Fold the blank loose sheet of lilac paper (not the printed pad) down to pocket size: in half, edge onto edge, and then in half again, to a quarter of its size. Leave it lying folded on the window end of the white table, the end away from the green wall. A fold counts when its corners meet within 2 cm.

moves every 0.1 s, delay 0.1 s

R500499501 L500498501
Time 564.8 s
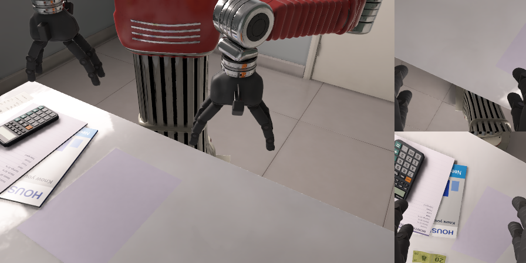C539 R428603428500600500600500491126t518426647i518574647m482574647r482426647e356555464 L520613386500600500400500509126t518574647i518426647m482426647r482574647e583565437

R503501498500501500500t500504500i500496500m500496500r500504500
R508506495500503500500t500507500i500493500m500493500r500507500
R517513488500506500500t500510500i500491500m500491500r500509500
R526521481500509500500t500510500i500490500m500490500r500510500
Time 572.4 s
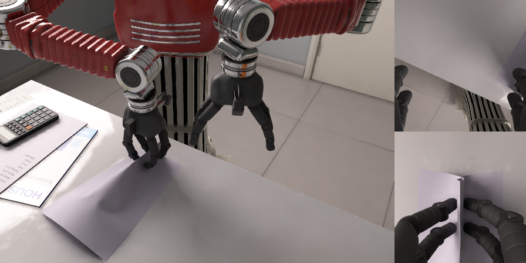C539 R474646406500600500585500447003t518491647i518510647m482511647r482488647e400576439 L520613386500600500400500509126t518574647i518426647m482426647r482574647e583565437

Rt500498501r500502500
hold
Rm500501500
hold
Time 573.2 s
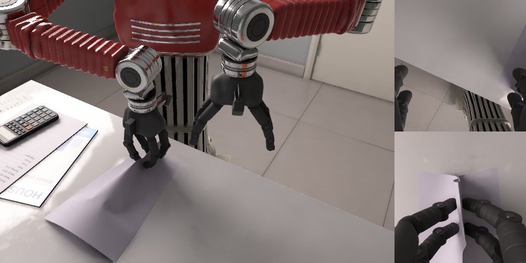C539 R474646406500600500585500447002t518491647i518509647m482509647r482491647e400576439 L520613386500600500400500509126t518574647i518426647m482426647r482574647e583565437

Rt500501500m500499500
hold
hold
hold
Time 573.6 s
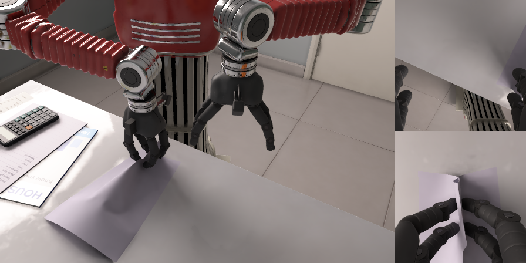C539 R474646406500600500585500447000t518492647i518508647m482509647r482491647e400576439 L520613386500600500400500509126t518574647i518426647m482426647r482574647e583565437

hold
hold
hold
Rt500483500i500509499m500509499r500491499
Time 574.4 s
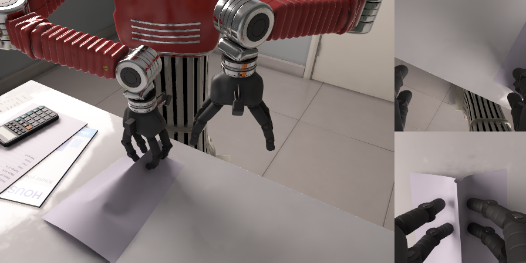C539 R474646406500600500585500447030t518472647i518518646m482518646r482481646e400576439 L520613386500600500400500509126t518574647i518426647m482426647r482574647e583565437

Ri500514501m500513501r500487501
Rt500498500i500513500m500513500r500488500
hold
hold
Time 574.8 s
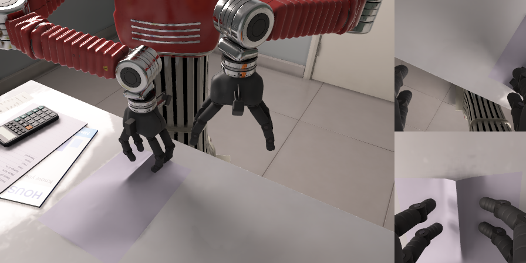C539 R474646406500600500585500447056t518462647i518534647m482534647r482466647e400576439 L520613386500600500400500509126t518574647i518426647m482426647r482574647e583565437

hold
Ri500501500
hold
R500497501t500499500i500502500m500501500r500498500
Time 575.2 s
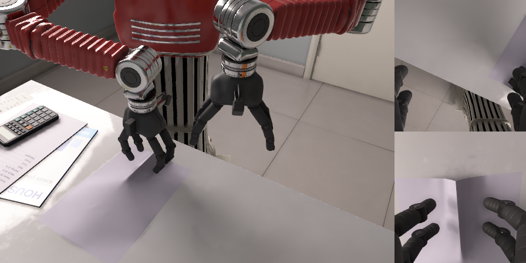C539 R474646406500600500585500447059t518462647i518537647m482538647r482463647e400576439 L520613386500600500400500509126t518574647i518426647m482426647r482574647e583565437

R500492500
R497486497
R489487484500499500500e497491500
R481492470e498493500
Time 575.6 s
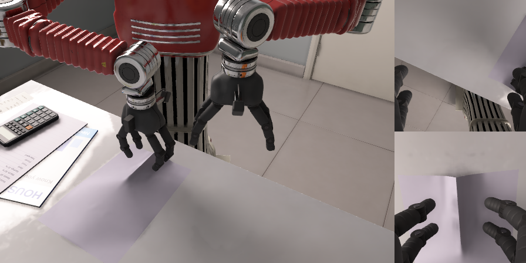C539 R473643405500600500585500447061t518461647i518539647m482538647r482461647e399575439 L520613386500600500400500509126t518574647i518426647m482426647r482574647e583565437

R475497460500499500500e499498500
R474501459e501502500
R480507469499499500500
R489514483499499500500
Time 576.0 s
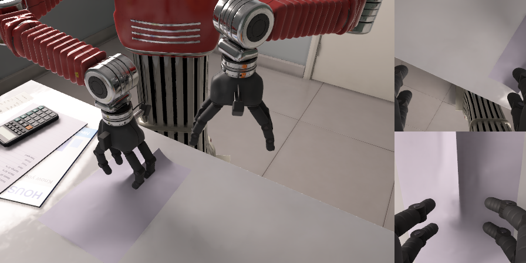C539 R463642388500600501585500448061t518461647i518539647m482538647r482461647e399573439 L520613386500600500400500509126t518574647i518426647m482426647r482574647e583565437

R496519495
R499520499
R500515501
R501507501
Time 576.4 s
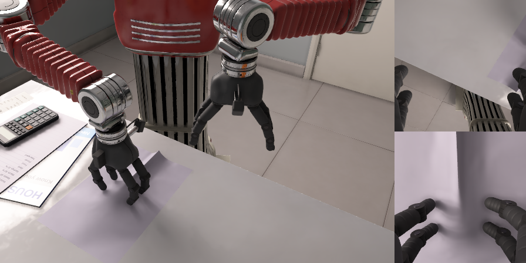C539 R461651386500600500586500449061t518461647i518539647m482538647r482461647e400578439 L520613386500600500400500509126t518574647i518426647m482426647r482574647e583565437

hold
R500501501
Rm500501500
hold
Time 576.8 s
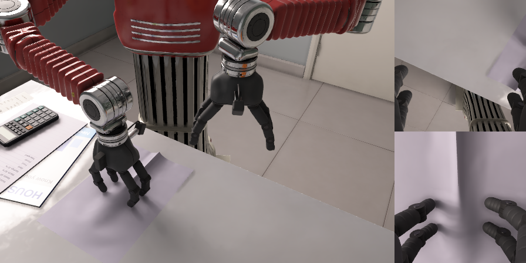C539 R461651385500600500586500449061t518461647i518539647m482538647r482461647e401579439 L520613386500600500400500509126t518574647i518426647m482426647r482574647e583565437

R500501502t500502500i500498500m500498500r500502500
R501501503t500505500i500495500m500495500r500505500
R503501506t500505500
R503501507t500505500i500495500m500495500r500505500
R503501507t500505500i500495500m500495500r500505500
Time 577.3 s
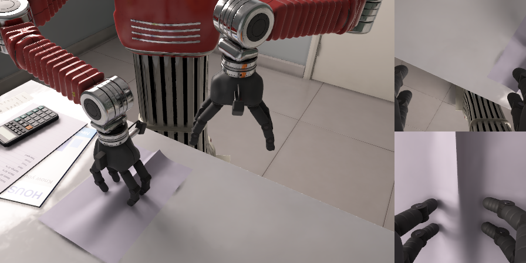C539 R462651386500600499586500449054t518465647i518536647m482535647r482463647e400579439 L520613386500600500400500509126t518574647i518426647m482426647r482574647e583565437

R504501507t500505500i500495500m500495500r500505500
R504501508t500506500i500495500m500495500r500505500
R504501508t500506500i500495500m500495500r500505500
R503501508t500506500i500495500m500495500r500505500
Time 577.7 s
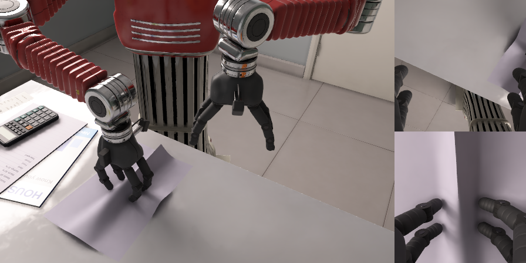C539 R463651388500600499586500449043t518471647i518530647m482531647r482468647e400579439 L520613386500600500400500509126t518574647i518426647m482426647r482574647e583565437

R503501507t500506500i500495500m500494500r500505500
R503501507t500505500i500495500m500494500r500505500
R504501508t500505500i500495500m500494500r500505500
R504501508t500505500i500495500m500494500r500505500
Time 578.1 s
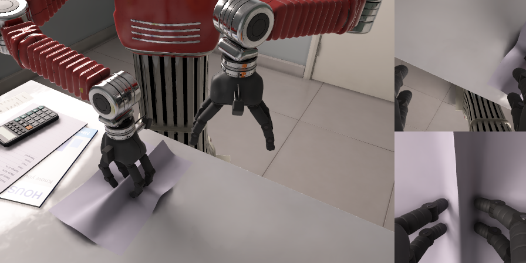C539 R464651391500600500586500449030t518478647i518525646m482525647r482474647e399579439 L520613386500600500400500509126t518574647i518426647m482426647r482574647e583565437

R503501507t500505500i500496500m500495500r500505500
R503501507t500505500i500496500m500495500r500505500e500498500
R503498506t500505500i500496500m500495500r500505500
R502494505t500505500i500496500m500495500r500504500
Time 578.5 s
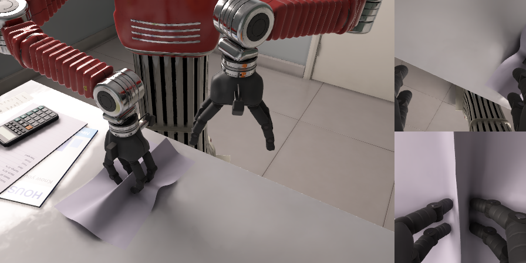C539 R466651393500600500586500449018t518485647i518519646m482519647r482480646e399579439 L520613386500600500400500509126t518574647i518426647m482426647r482574647e583565437

R501489503t500504500i500496500m500495500r500505500
R500486501i500496500m500494500r500505500
R500487500i500495500m500495500r500505500
R500490501i500495500r500505500
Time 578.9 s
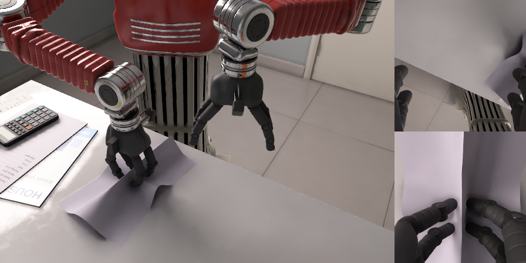C539 R466648394500600500586500449009t518490647i518515646m482513647r482485647e399577439 L520613386500600500400500509126t518574647i518426647m482426647r482574647e583565437

R500494501t500501500i500499500m500497499r500501500
Rt500513495i500484493m500482492r500516493
Rt500521489i500473484m500471483r500528484
Rt500517491i500477488m500477487r500523487
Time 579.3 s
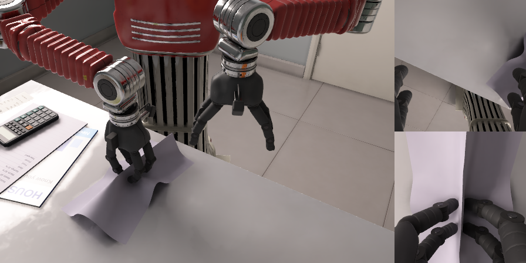C539 R466646394500600500586500449000t518493646i518509645m482506645r482491646e399576439 L520613386500600500400500509126t518574647i518426647m482426647r482574647e583565437

Rt500512494i500484492m500484492r500517492
Rt500498501i500499501m500502501r500501501
hold
Rm500502501r500501501
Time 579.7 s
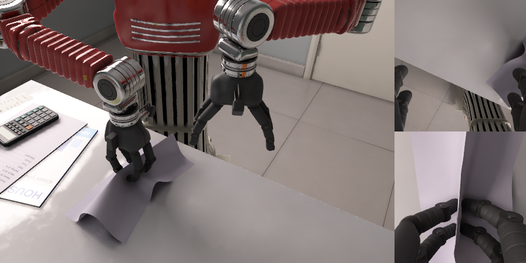C539 R466646394500600500586500449000t518494646i518509645m482506645r482491646e399576439 L520613386500600500400500509126t518574647i518426647m482426647r482574647e583565437

hold
hold
hold
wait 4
Rt500483500i500509500m500510500r500491499
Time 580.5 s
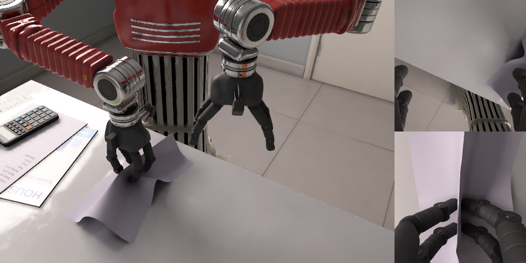C539 R466646394500600500586500449000t518492647i518509646m482508646r482492647e399576439 L520613386500600500400500509126t518574647i518426647m482426647r482574647e583565437

Rt500482500i500510500
Rt500481500i500511500m500511500r500490500
Rt500483500i500512501m500512501r500487501
Ri500513501m500513501r500486501
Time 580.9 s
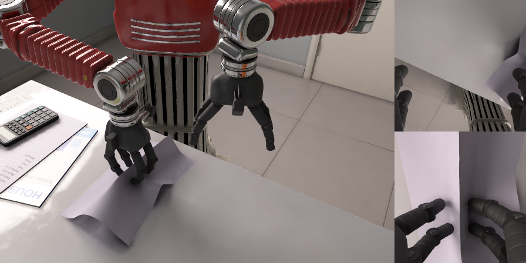C539 R466646394500600500586500449031t518472647i518519646m482519646r482482646e399576439 L520613386500600500400500509126t518574647i518426647m482426647r482574647e583565437

Ri500513500m500513500r500487500
Ri500513500m500512500r500487500
hold
Rr500495500
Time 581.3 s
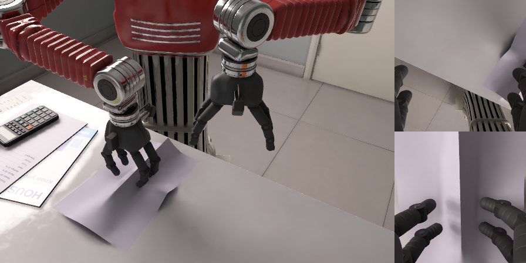C539 R466646394500600500586500449056t518462647i518534647m482534647r482465647e399576439 L520613386500600500400500509126t518574647i518426647m482426647r482574647e583565437

hold
hold
R499491500t500499500i500502500m500502500r500498500
R497485497
R490486483
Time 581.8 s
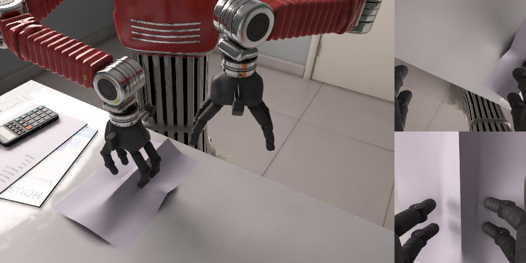C539 R466645394500600500586500449059t518462647i518538647m482537647r482462647e399575439 L520613386500600500400500509126t518574647i518426647m482426647r482574647e583565437

R481492470
R475497460
R475501459e513500497
R481507469500501500500
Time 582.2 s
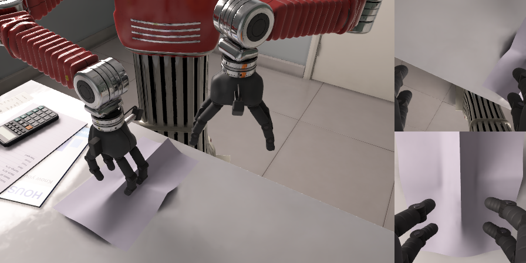C539 R459642383500600500586500449061t518461647i518539647m482538647r482461647e400574439 L520613386500600500400500509126t518574647i518426647m482426647r482574647e583565437

R489513483
R495520494
R499520499
R501515501
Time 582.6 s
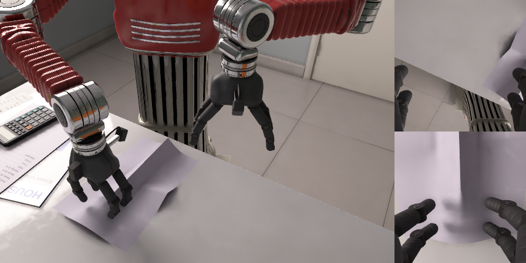C539 R454647374500600501585500448061t518461647i518539647m482539647r482461647e405577438 L520613386500600500400500509126t518574647i518426647m482426647r482574647e583565437

R500508500
hold
R500501501m500501500
hold
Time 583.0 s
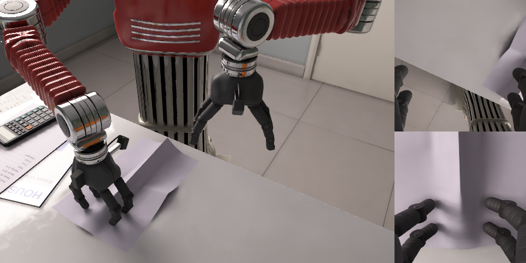C539 R454651373500600500585500448061t518461647i518539647m482538647r482461647e405579438 L520612386500600500400500509126t518574647i518426647m482426647r482574647e583565437

hold
R499501499t500502500i500498500m500498500r500502500
R497501497t500505500i500495500m500495500r500505500
R496501496
R496501495t500505500i500495500m500495500r500505500
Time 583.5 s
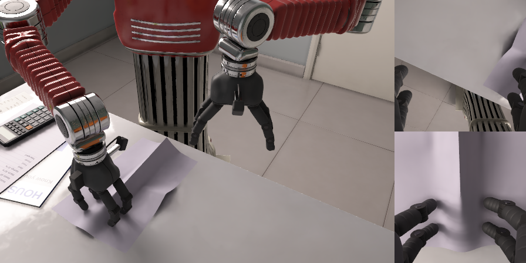C539 R453652372500600500585500448055t518465647i518536647m482536647r482463646e406579438 L520613386500600500400500509126t518574647i518426647m482426647r482574647e583565437

R497501495t500505500i500495500m500495500r500505500
R497501495t500505500i500495500m500495500r500505500
R496501496t500506500i500495500m500495500r500505500
R495501495t500506500i500495500m500495500r500505500
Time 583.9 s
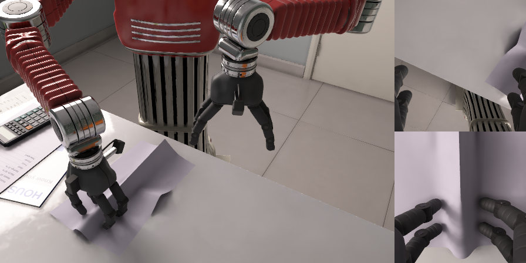C539 R452652370500600500585500448044t518470647i518531647m482531647r482468646e407579438 L520613386500600500400500509126t518574647i518426647m482426647r482574647e583565437

R496501495t500506500i500495500m500495500r500504500
R496501495t500506500i500495500m500495500r500504500
R497501496t500506500i500495500m500495500r500504500
R496501496t500506500i500495500m500495500r500504501
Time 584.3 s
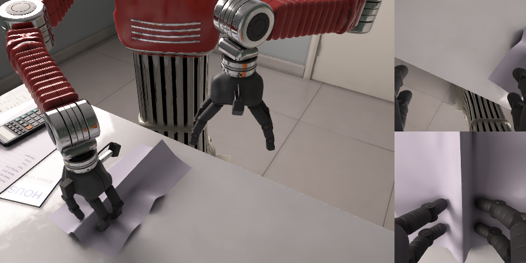C539 R450652368500600500585500448032t518478647i518526647m482525646r482473646e409580438 L520613386500600500400500509126t518574647i518426647m482426647r482574647e583565437

R496501495t500506500i500495500m500495500r500504501
R496500495t500506500i500495500m500495500r500504500
R497497496t500506500i500495500m500495500r500505500
R499494498t500506500i500496500m500495500r500504500
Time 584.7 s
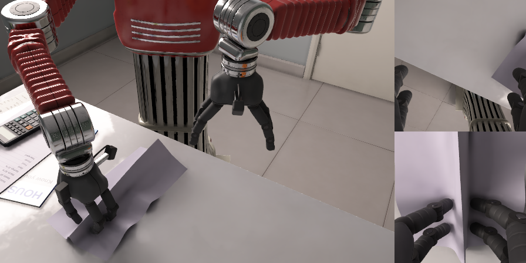C539 R449652366500600500585500448019t518485647i518520646m482520646r482479646e411580438 L520613386500600500400500509126t518574647i518426647m482426647r482574647e583565437

R500489499i500495500m500495500r500504500
R500486501i500495500m500495500r500504500
R500486501i500495500m500495500r500504500
R500489501i500495500m500495500r500504500
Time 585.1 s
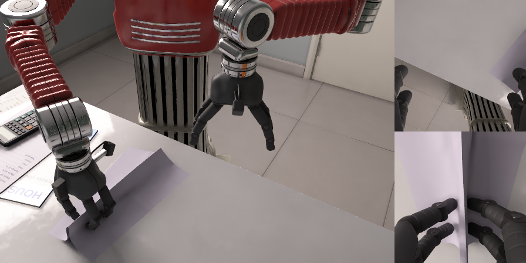C539 R449648365500600500585500448009t518490647i518515647m482514646r482484646e411578437 L520613386500600500400500509126t518574647i518426647m482426647r482574647e583565437

Ri500495500r500505500
hold
Rt500507497i500492496m500492496r500508497
Rt500518491i500478488m500478488r500521489
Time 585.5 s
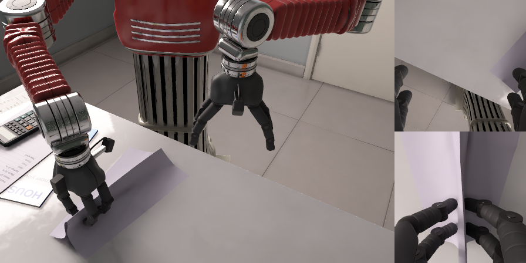C539 R449646365500600500585500448004t518490647i518510647m482510646r482489646e411577437 L520613386500600500400500509126t518574647i518426647m482426647r482574647e583565437

Rt500520489i500475485m500475485r500524486
Rt500514493i500481490m500481491r500518491
Rt500512495i500484492m500484493r500515493
Rt500499501i500500502m500501502r500501502
hold
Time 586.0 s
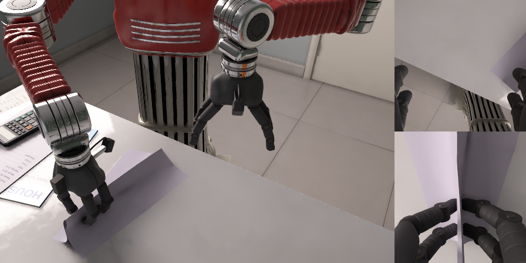C539 R449646365500600500585500448000t518493646i518508645m482507645r482491645e411577437 L520613386500600500400500509126t518574647i518426647m482426647r482574647e583565437

Ri500500501
hold
hold
hold
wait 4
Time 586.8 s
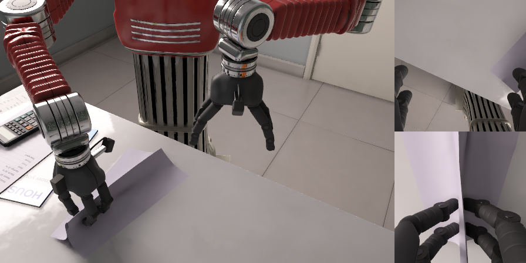C539 R449646365500600500585500448000t518492647i518508647m482508647r482492647e411577437 L520613386500600500400500509126t518574647i518426647m482426647r482574647e583565437

R500490500
R500480500e497488500
R500467501499500499500e493481498
R501460501499500498500e490479501
R503462499496500493500
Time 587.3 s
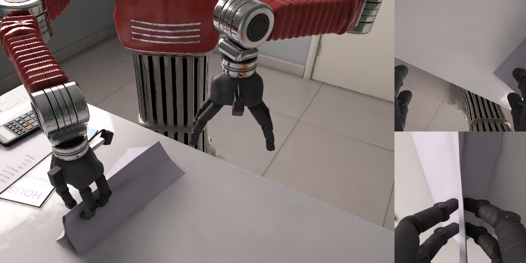C539 R449639365500600500585500448000t518492647i518508647m482508647r482492647e409573437 L520613386500600500400500509126t518574647i518426647m482426647r482574647e583565437

R506471497492500487500
R508482496488500481500
R510491495486500476500
R512495495485500474500
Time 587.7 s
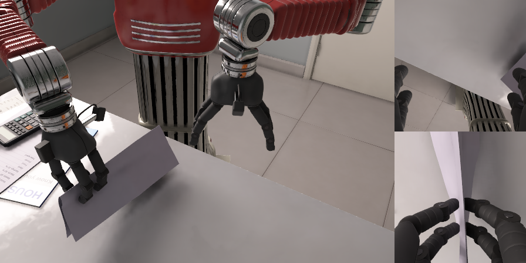C539 R452627363517598489584480449000t518492647i518508647m482508647r482492647e397569439 L520613386500600500400500509126t518574647i518426647m482426647r482574647e583565437

R512496494484500474500
R512496494484500474500e468529518
R512497494484500474500e474532518
R512497493484500473500e481537518
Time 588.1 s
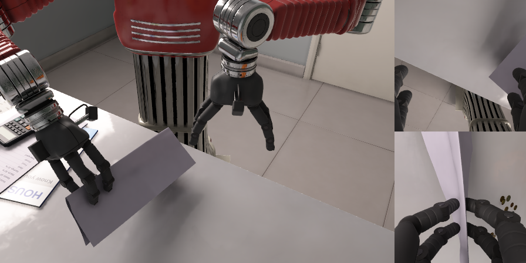C539 R458625360550581469569441458000t518492647i518508647m482508647r482492647e381580446 L520613386500600500400500509126t518574647i518426647m482426647r482574647e583565437

R513498494484499474500
R511499494484500475500
R509502496485500477500
R500511501488500482500
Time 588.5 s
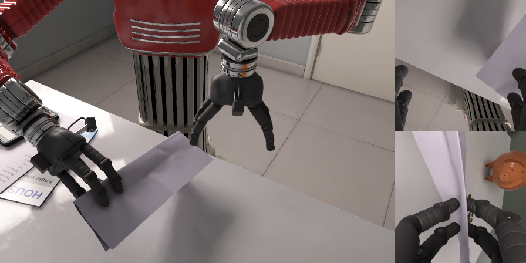C539 R464623356575548454541412475000t518492647i518508647m482508647r482492647e376596453 L520613386500600500400500509126t518574647i518426647m482426647r482574647e583565437

R491521507492500487500
R480530513
R474536517500500499500
R472534518502500503500e484511520
